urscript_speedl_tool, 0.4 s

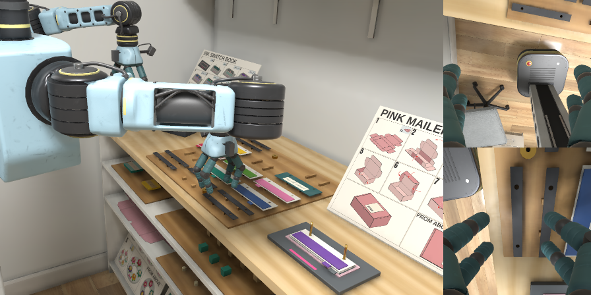R 9 463 943, 0 100 -1, 85 1 53, 55, tips 19 -36 131, 19 35 131, -19 35 131, -19 -35 131. L -261 301 1208, 0 100 0, 66 0 -75, 112, tips 19 66 131, 19 -66 131, -19 -66 131, -19 66 131. Base. Camera 538, 1 36 93, 100 -4 0

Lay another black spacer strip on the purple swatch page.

speedl(in_tool([-0.011, -0.001, 0.041, 0.00, 0.00, 0.00]), a=5) # right
rq_move(192) # right
set_thumb([0.000, 0.033, 0.000]) # right
set_index([0.000, -0.033, -0.001]) # right
set_middle([0.000, -0.035, -0.001]) # right
set_ring([0.000, 0.030, 0.000]) # right
speedl(in_tool([0.000, 0.000, 0.000, 0.00, 0.00, 0.00]), a=5) # left
rq_move(0) # left
set_thumb([0.000, 0.000, 0.000]) # left
set_index([0.000, 0.000, 0.000]) # left
set_middle([0.000, 0.000, 0.000]) # left
set_ring([0.000, 0.000, 0.000]) # left
set_base([0.000, 0.000, 0.000])
